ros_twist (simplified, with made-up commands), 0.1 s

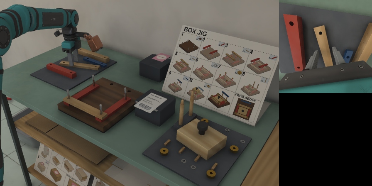R 816 189 34, 0 0 -100, 98 21 0, 45. Base. Camera -252 -759 730, 74 40 -54, 47 -88 -1

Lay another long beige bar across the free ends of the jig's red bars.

twist: {linear: {x: 0.000, y: 0.001, z: -0.023}, angular: {x: 0.00, y: 0.00, z: 0.00}}
gripper: {position: 0.045}
cmd_vel: {linear: {x: 0.000, y: 0.000}, angular: {z: 0.00}}
